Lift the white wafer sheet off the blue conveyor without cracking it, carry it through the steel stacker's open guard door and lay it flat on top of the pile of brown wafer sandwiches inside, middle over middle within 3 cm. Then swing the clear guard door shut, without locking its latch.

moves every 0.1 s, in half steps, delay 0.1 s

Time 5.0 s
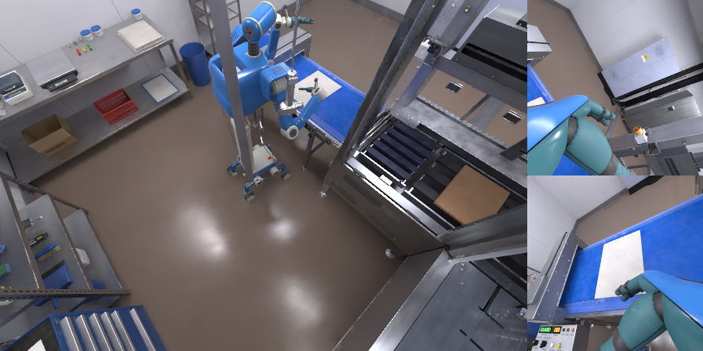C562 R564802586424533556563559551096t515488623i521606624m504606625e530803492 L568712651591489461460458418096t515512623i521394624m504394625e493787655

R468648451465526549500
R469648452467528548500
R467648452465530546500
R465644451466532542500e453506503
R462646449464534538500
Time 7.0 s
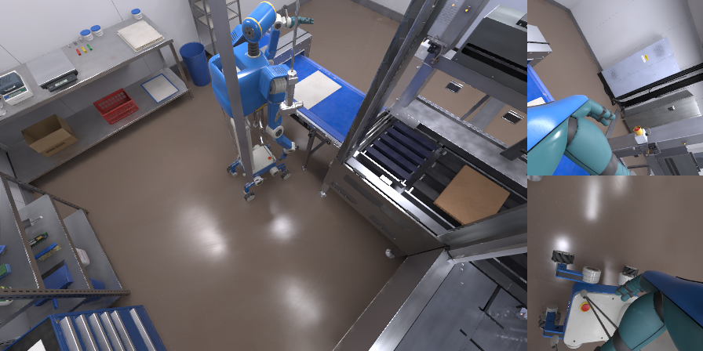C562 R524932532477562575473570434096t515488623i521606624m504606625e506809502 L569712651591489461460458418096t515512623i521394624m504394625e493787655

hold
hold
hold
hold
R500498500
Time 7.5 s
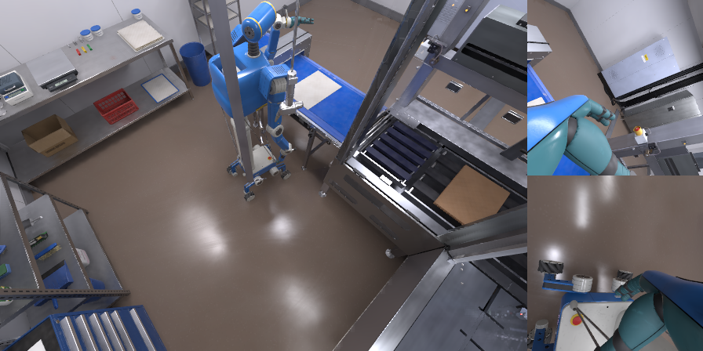C562 R521936529480568571472565430096t515488623i521606624m504606625e506809504 L568712651591489461460458418096t515512623i521394624m504394625e493787655

R501500498
R503500500
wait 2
R498498499
hold
B503500496
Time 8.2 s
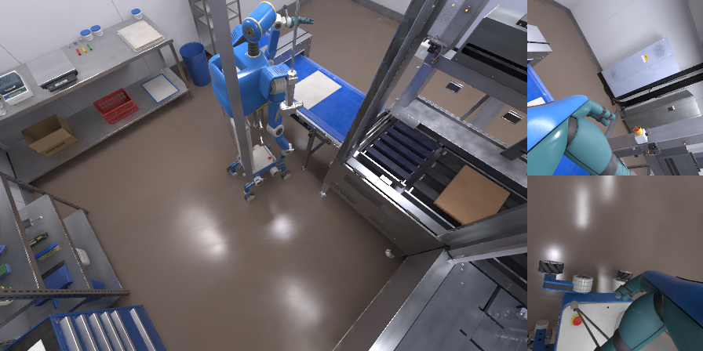C562 R522936529479568571472565430096t515488623i521606624m504606625e507810504 L569712651591489461460458418096t515512623i521394624m504394625e493787655

B513498484
B526495466
L509502502 B539492450
B548490438
B553489432
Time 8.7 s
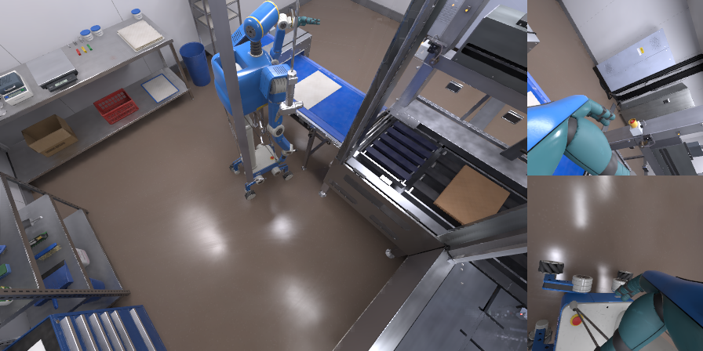C562 R526935527486568572467566432096t515488623i521606624m504606625e511810504 L582712645588488454453458422096t515512623i521394624m504394625e510787656

B554489431
B549490436
B540492447
B528495463
B514498481
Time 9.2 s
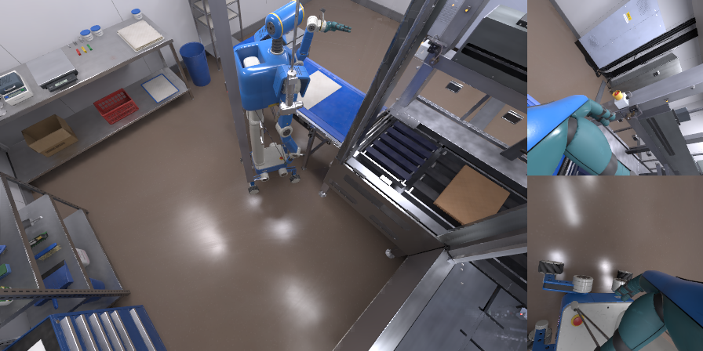C562 R545936521503568574451565442096t515488623i521606624m504606625e523810502 L629713622574489434437458435096t515512623i521394624m504394625e559787650

hold
hold
hold
hold
hold
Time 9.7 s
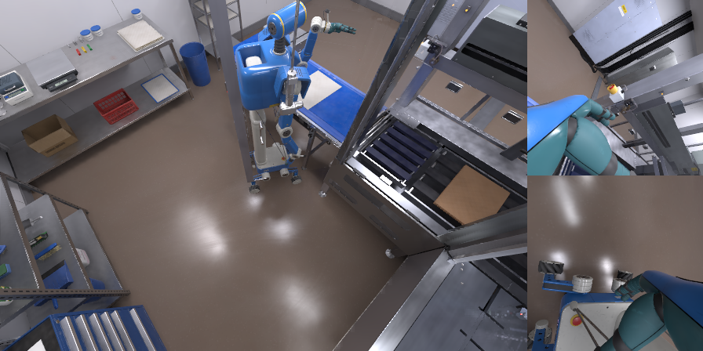C562 R545936521505568574450565443096t515488623i521606624m504606625e523810502 L629712620573489433435458437096t515512623i521394624m504394625e561788649

hold
hold
hold
hold
hold
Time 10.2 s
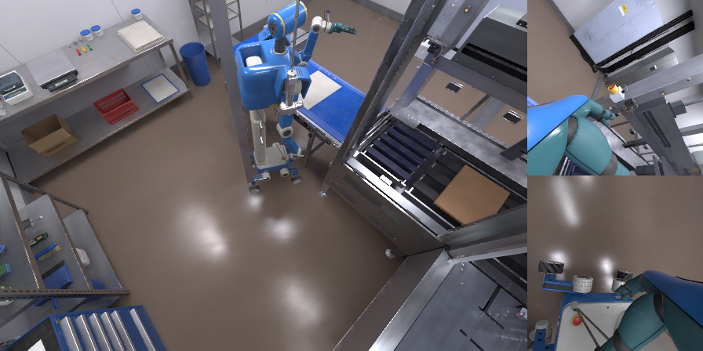C562 R545936520505568574450565443096t515488623i521606624m504606625e524810502 L631713620573489433435458437096t515512623i521394624m504394625e561788649

hold
Lt502499500i500498499
Lt527482502i501494497m500494499
Lt554452492i503477487m500480496
Lt556425473i504467479m500466488
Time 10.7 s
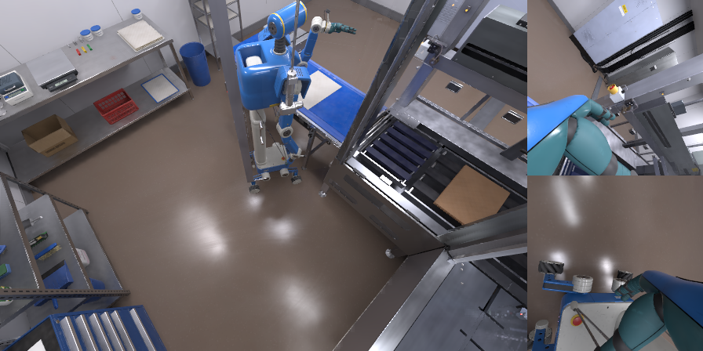C562 R545936521505568574450565443096t515488623i521606624m504606625e524810502 L631713620573489433435458437096t523508624i521394624m504392625e561788649

Lt524412456i505468475m500467484
Lt488429459i503479481m500480486
Li502492491m500490491
Lt489487492i500500499m500494494
Lt495502503i495517515m500511509
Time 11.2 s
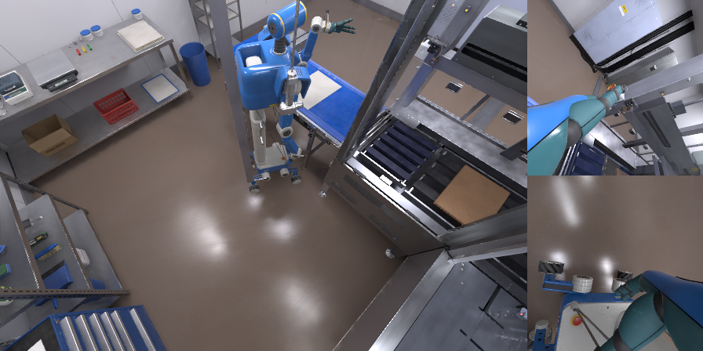C562 R545936520505568574450565443096t515488623i521606624m504606625e524810502 L631712620573489433435458437032t564402578i526358600m504352608e561788649

Lt494516511i491545526m500557520
Lt484530512i492573522m501595496
Lt474541504i497573508m502585462
Lt470538494i500546498m502545450
Lt478527493
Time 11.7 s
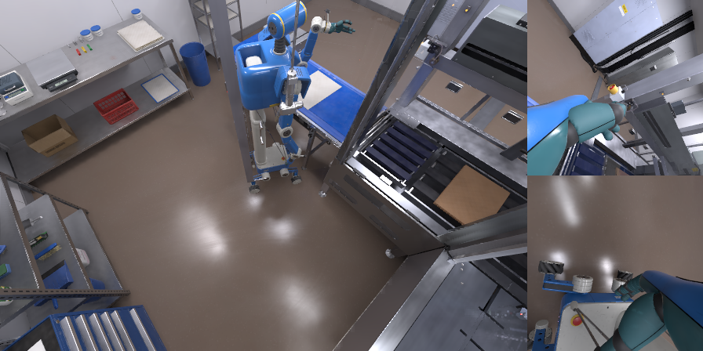C562 R545936520505568574450565443096t515488623i521606624m504606625e524810502 L631713620573489433435458437000t539434587i517441628m505452594e561787649

Lt490513495i500504499m501501490
Lt492507496i499498501m500501497
Lt493503497
L502500501503500500500t497501498
L509504505507502501500t499501498
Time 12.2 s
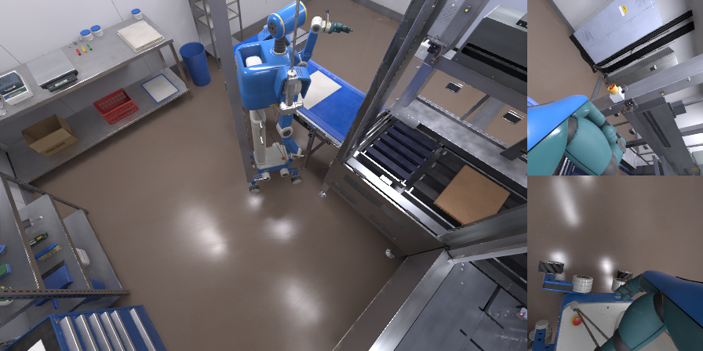C562 R545936521505568574450565443096t515488623i521606624m504606625e524810502 L631712620573489433435458437000t523455582i517452625m506457574e561788649

L519510508513502500500t499501498e496502505
L528516513518504499500e493504505
L537524517526506500500t499500500e492504507
L548534523531508500500e489504514
L556542532537508499500e487504516
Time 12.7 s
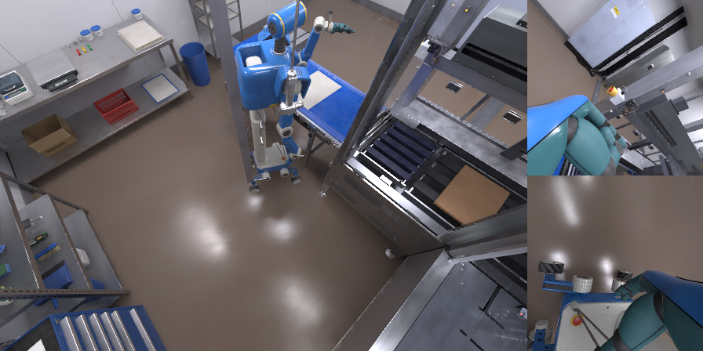C562 R545936520505568574450565443096t515488623i521606624m504606625e524809502 L636716622571497430434465434000t521456580i517452624m506457574e560788651

L563552540540510499500e485506519
L565560550544510497500e484504520
L567572560547510497500e482506522
L567580570549510496500e481504523
L565590581552508496500e480504525
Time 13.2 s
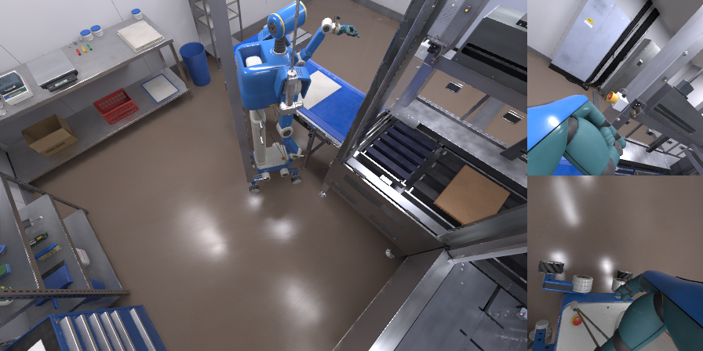C562 R545936521505568574450565443096t515488623i521606624m504606625e524810502 L651730632566521427428489432000t521456580i517452624m506457574e557789655

L562598592553508494500e477504525
L555608604553506494500e477504525
L547612613553504494500e477502525
L537620623555502496500e476502524
L528624631557500497500e477502525
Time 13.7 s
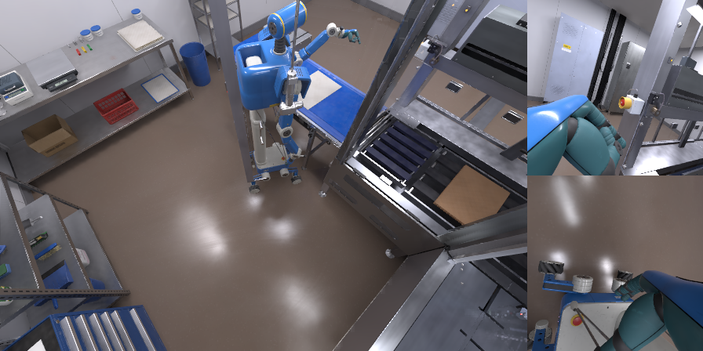C562 R545936520505568574450565443096t515488623i521606624m504606625e524809502 L666758657562551440424522439000t521456580i517452624m506457574e550789662

L517626638555498498500e477502525
L506626639555494498500e476502524
L492622640556492501500e477500522
L479620637553490504500e476500520
L469614634551490507500e479498519
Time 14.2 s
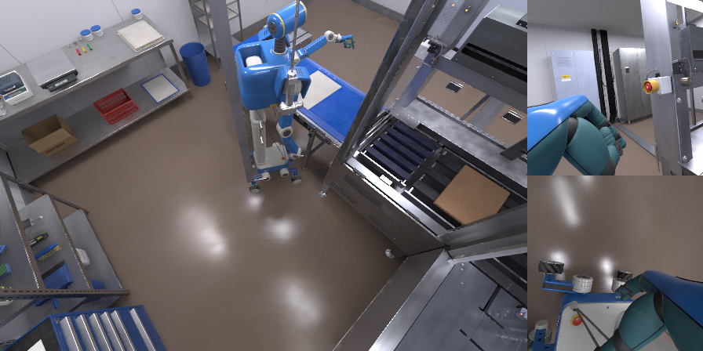C562 R545936521505568574450565443096t515488623i521606624m504606625e523810502 L669786687563570466425544451000t521456580i517452624m506457574e546790667

L462606626548490508500e481498518
L455596616545490511500e482498516
L451586605542490511500e483500515
L453574593537490512500e487498513
L454562579531490510500e488498511
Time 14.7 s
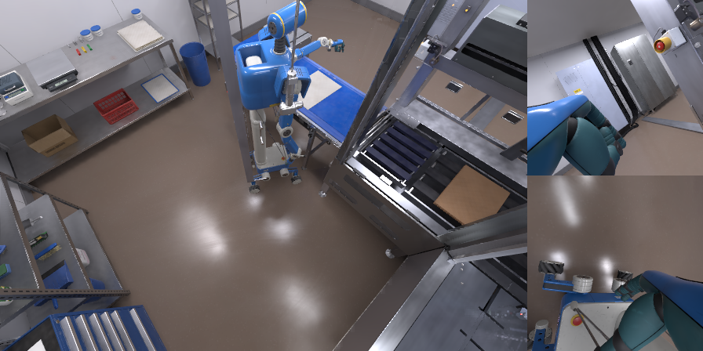C562 R545936521505568574450565443096t515488623i521606624m504606625e524810502 L659813720558582502424555465000t521456580i517452624m506457574e540789672

L460550563525492510500e491498508
L468536546519494508500e493500505
L478522531513496506500
L487510516
L493500505503498503500
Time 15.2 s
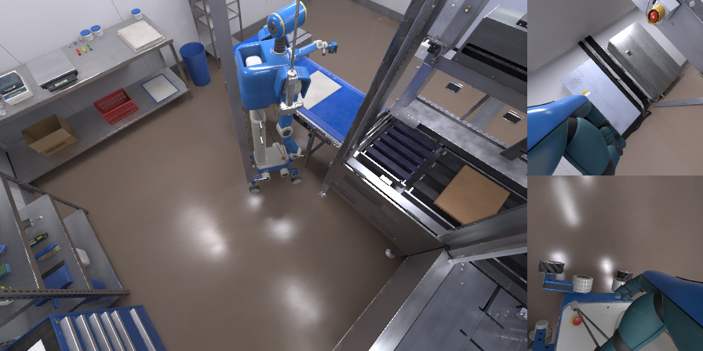C562 R545936521505568574450565443096t515488623i521606624m504606625e523810502 L651824733552584519422555470000t521456580i517452624m506457574e538789674

hold
hold
hold
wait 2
L498492496
L497492495
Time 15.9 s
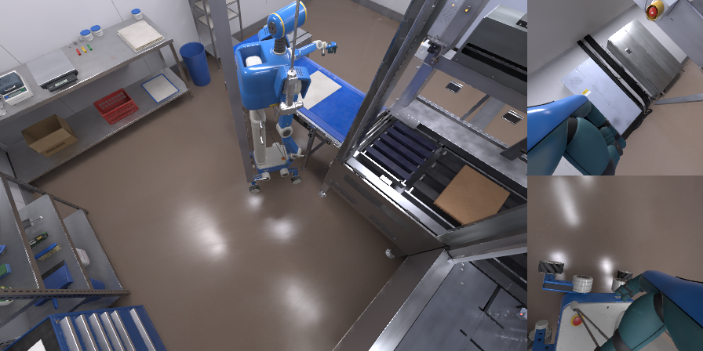C562 R545936521505568574450565443096t515488623i521606624m504606625e523810502 L650824734551584519421554470000t521456580i517452624m506457574e538789673

hold
hold
hold
hold
R498504499e502506501 L498502499
R498516499e502518501 L498514499e502516501
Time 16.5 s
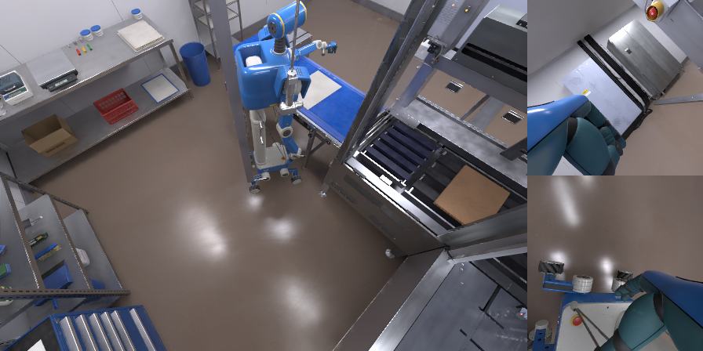C562 R545936521505568574450565443096t515488623i521606624m504606625e523810502 L650824733551584519421554470000t521456580i517452624m506457574e538789673

R500530500e502532501 L498528499e502530501
R500544500e506544502 L500540497e502542501
R500554500e518550507 L500550497e503548500
R498558499e525552507 L498556499e503548500
R500554500e516550505 L498552499e503548500
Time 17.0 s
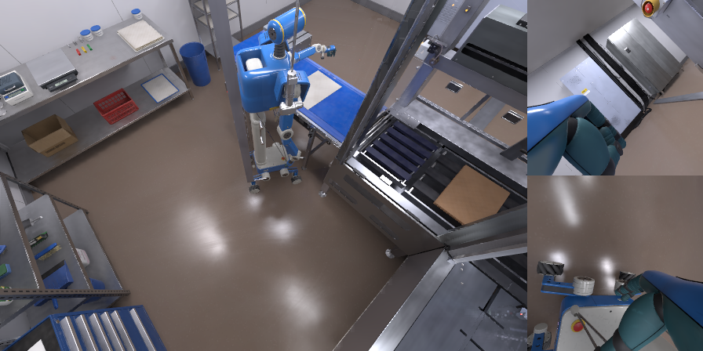C562 R545945521505568574450565443096t515488623i521606624m504606625e525817503 L650833733551584519421554470000t521456580i517452624m506457574e538796673

R498548499e504548501 L498546499e502548501
R500546500e500548500 L497542497e500548500
R498546499e502548501 L497544497e500546500
R498544499e498548499 L497542497e500546500
R500544500e500548500 L500542497e502546501
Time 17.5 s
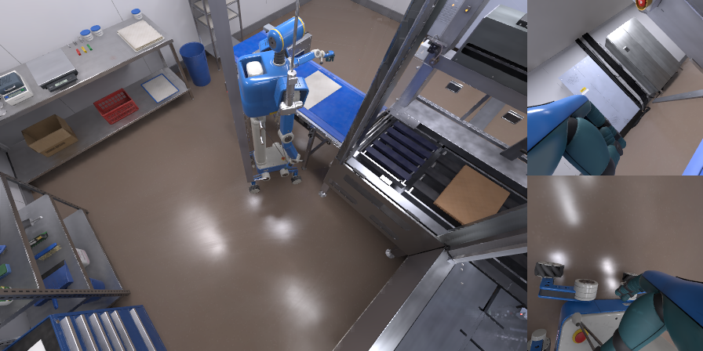C562 R545958521505568574450565443096t515488623i521606624m504606625e527831504 L650846733551584519421554470000t521456580i517452624m506457574e538810673

R498546499e500548500 L498542499e502546501
R500546497e500548500 L498544499e502548501
R500546497e500548500 L498544499e501548498
R500546500e500548500 L498542499e501548498
R500546500e500548500 L500542497e500548500
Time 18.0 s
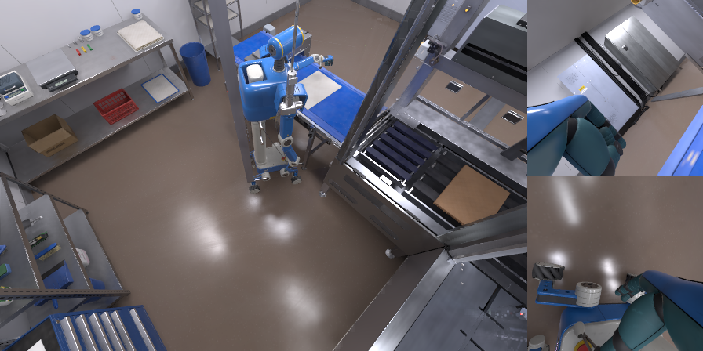C562 R545969521505568574450565443096t515488623i521606624m504606625e527842504 L650857734551584519421554470000t521456580i517452624m506457574e538821673

R500546500e498548499 L500544497e500548500
R498540499e488546496 L498540499e500548500
R498532499e472542490 L497530497e498546499
R498518499e476526491 L497514497e500530500
hold
